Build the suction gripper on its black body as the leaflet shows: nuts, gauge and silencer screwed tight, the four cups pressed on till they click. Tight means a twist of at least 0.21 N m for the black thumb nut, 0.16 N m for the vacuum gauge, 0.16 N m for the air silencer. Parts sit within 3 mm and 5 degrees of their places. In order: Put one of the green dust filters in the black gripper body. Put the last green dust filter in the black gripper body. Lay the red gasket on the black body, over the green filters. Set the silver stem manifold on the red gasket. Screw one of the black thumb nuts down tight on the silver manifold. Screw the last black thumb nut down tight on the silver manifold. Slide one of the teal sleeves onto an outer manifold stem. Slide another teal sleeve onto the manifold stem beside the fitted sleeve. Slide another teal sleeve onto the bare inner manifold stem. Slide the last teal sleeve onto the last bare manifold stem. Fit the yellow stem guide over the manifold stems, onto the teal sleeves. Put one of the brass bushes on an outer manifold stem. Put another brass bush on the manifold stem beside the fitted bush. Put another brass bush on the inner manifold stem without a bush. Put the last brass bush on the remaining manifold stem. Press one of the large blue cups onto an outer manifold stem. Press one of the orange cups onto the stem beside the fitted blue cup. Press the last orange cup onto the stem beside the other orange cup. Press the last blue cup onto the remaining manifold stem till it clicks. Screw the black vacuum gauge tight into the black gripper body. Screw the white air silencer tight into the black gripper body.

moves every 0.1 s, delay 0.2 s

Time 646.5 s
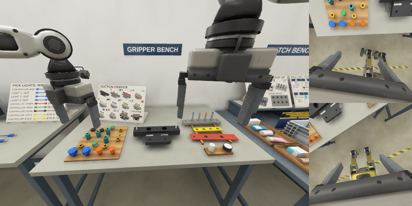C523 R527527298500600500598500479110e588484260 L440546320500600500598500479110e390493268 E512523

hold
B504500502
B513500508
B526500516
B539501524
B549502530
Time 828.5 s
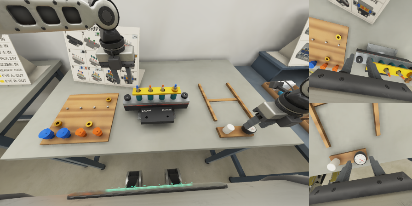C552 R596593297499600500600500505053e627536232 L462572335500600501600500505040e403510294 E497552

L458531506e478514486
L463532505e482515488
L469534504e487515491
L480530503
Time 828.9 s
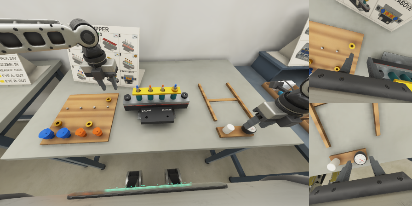C552 R596593297500600500600500505053e628536232 L444585338500600500600500505040e393517288 E497552

L490524501500500500500
L496517500
L499512500
L500506500
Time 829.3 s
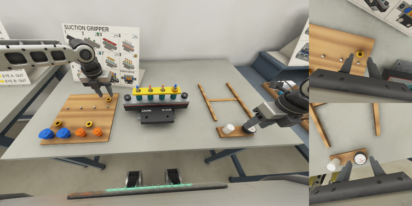C552 R596593297500600500600500505053e627536232 L438596338500600500600500505040e391522287 E497552

hold
L500500500
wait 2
L500506500
L500512500
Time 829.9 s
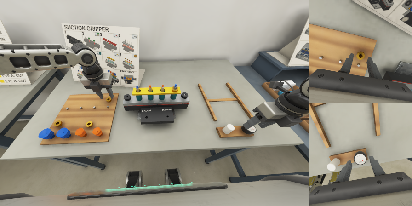C552 R596593297500600500600500505053e627536232 L438598338500600500600500505040e391523287 E497552

L500513500
L501509500
L501505500
hold
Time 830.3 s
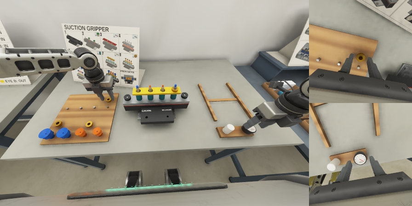C552 R596593297500600500600500505053e627536232 L438602338500600500600500505040e392525288 E497552

hold
L500500500500500500478
hold
hold
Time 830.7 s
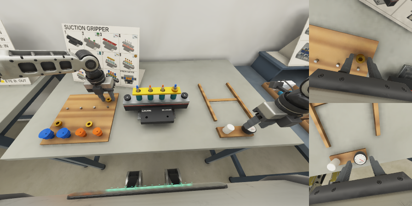C552 R596593297500600500600500505053e627536232 L439603338500600500600500505039e392525288 E497552

hold
hold
L500500500500500500493
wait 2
L500488500
L501475500
R500500500 L508465499e501481499
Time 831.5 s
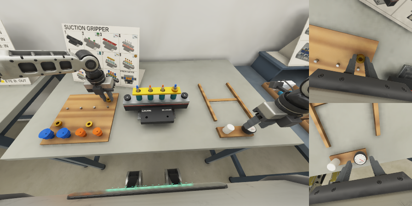C552 R596593297500600500600500505053e627536232 L439601338500600500600500505024e392524288 E497552

L515460497
L524457496
L531458495
L536462494
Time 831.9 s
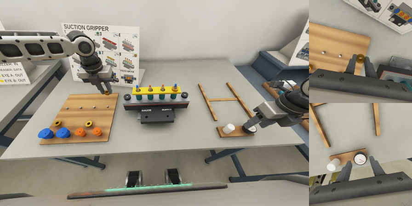C552 R596593297500600500600500505053e627536232 L445584338500600501600500505024e393516288 E497552

L540465494
L543468494e526481514
L545470493e530480514
L546473492e532482513
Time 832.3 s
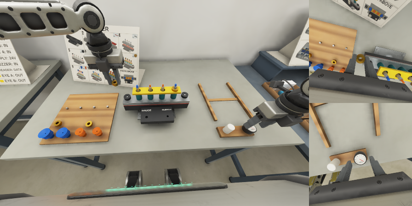C552 R596593297500600500600500505053e627536232 L462568335500600500600500505024e403508293 E497552

L547476492
L549479493
L550483492
L549488493
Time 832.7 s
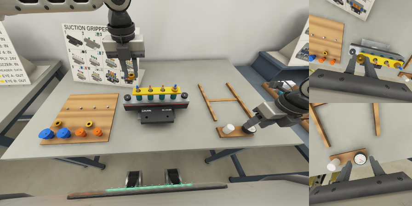C552 R596593297500600500600500505053e628536232 L482558332500600500600500505024e418502299 E497552

L545494493e538493506
L536502494
L527508496
L517514498
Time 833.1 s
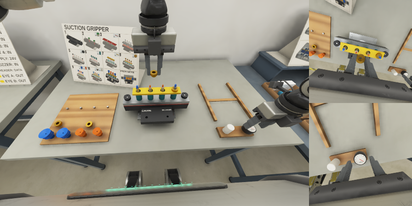C552 R596593297500600500600500505053e627536232 L501555329499600500600501505024e434500302 E497552

L509517499
L504516499
L501512499
L500506500
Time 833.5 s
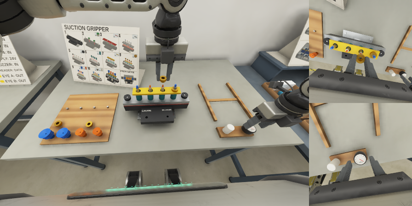C552 R596593297500600500600500505053e627536232 L506562328500600500600500505024e438503304 E497552

hold
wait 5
L500501500
L500502499
hold
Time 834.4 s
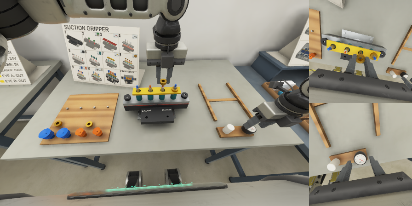C552 R596593297500600500600500505053e627536232 L506563328500600500600500505024e438504304 E497552

L500501500
L500504500
L500509500
L500511500
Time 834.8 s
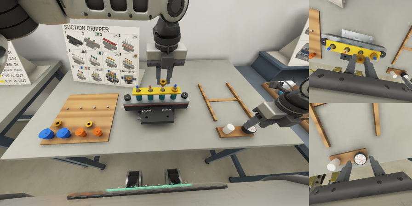C552 R596593297500600500600500505053e627536232 L506564328500600500600500505024e438504304 E497552

L500509500
L500505500
hold
hold
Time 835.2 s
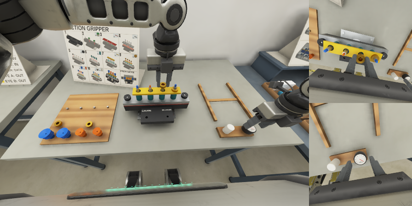C552 R596593297500600500600500505053e627536232 L506568328500600500600500505024e438506305 E497552

hold
L500502500
L501504500
hold
L501501500
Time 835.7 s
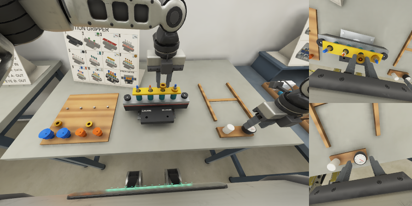C552 R596593297500600500600500505053e627536232 L506569328500600500600500505024e438507305 E497552

L501504500
L501508500
L500510500e501500500
L500508499e500500500
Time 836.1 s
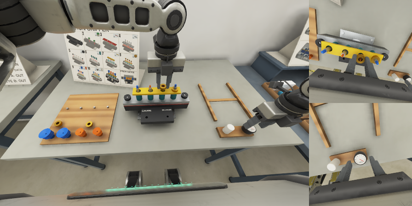C552 R596593297500600500600500505053e628536232 L507571328500600500600500505024e439508305 E497552

L500504499
hold
L501500500
hold
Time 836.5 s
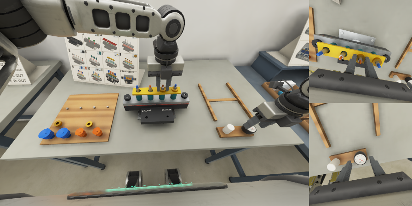C552 R596593297500600500600500505053e628536232 L507573328500600500600500505024e439508305 E497552

L501500500500500500514
hold
L500500500
hold
L499498500
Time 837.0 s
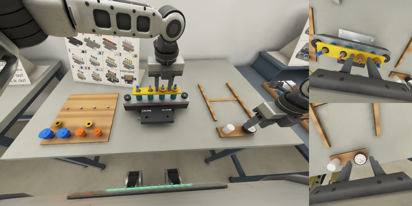C552 R596593297500600500600500505053e627536232 L507573328500600500600500505038e439508305 E497552

L499489500
L499480500
L495476499
L489478497
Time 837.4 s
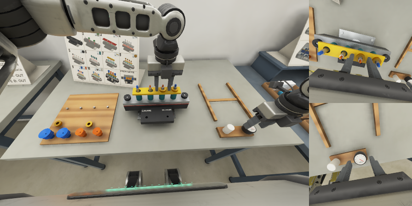C552 R596593297500600500600500505053e627536232 L507570328500600500600500505038e438506305 E497552

L481482494
L473488492
L463495489e463493490
L455502486
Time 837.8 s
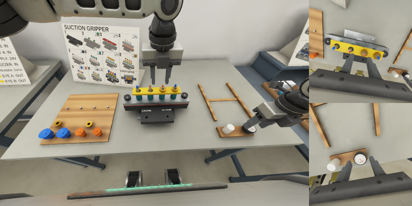C552 R596593297500600500600500505053e627536232 L500562326500600501600500505038e430502303 E497552

L451508485
L450513486
L450517486
L451519485e457510476
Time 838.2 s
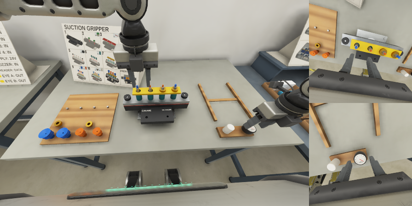C552 R596593297499600500600500505053e627536232 L481563320500600501600500505038e410503296 E497552

L453520485e460511474
L454521486e462515472
L454524487e463518469
L454525487e466518466
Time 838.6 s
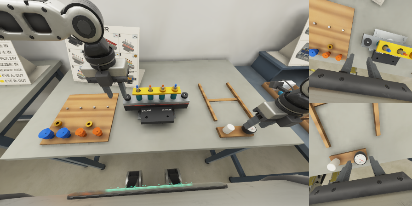C552 R596593297499600500600501505053e627536232 L460571314500600501600500505038e392509284 E497552

L455526487e470517464
L457527487e473518463
L461528488e479517466
L466527490
